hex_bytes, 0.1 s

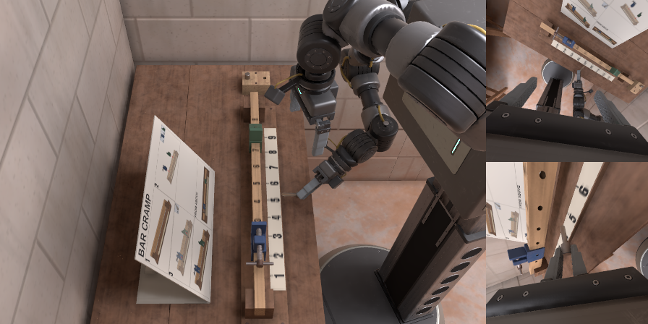R 177 1180 766, -71 60 -37, 39 78 49, 17. L 129 740 639, 0 100 0, -30 0 95, 110. Base. Camera 1251, 0 80 60, 100 -1 0

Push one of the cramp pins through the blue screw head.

73975F871821810728FF7800800800800800800000800800800
